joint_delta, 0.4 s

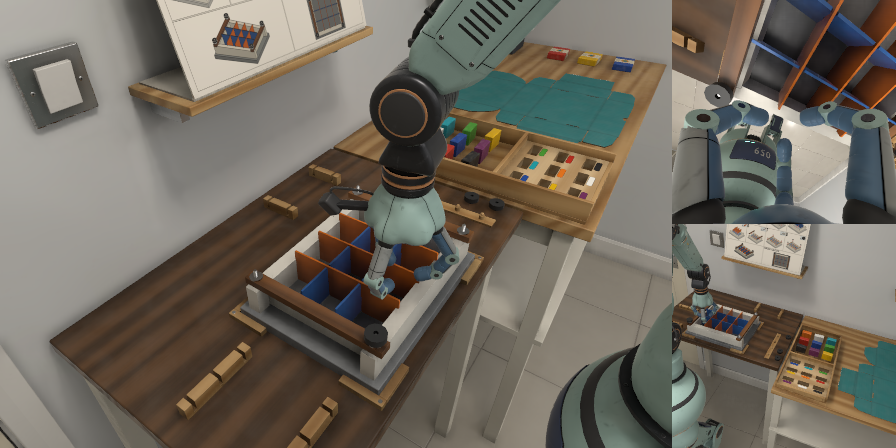R joints -5 3 136 -3 33 101, 306 25 118, 1 -2 -100, -5 -100 2, 38, tips 0 -27 133, 23 14 132, -23 14 133. Torso joints 279. Base. Camera 115 436 554, 46 -65 -61, -82 -57 -2

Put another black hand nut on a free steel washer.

R667512445520536004501t500500500i500500500m500500500 B500500500
